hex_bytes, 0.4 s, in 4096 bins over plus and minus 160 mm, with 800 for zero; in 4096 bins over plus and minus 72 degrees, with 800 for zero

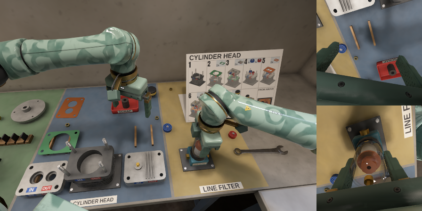R 145 480 262, 1 100 0, 4 0 -100, 55. L -89 381 344, 0 100 0, -92 0 38, 110. Base. Head 19 47. Camera 584, 0 73 68, 100 0 0

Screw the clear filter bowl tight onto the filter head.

7F88007F47FA80376A989800800800800800800000800800800800800
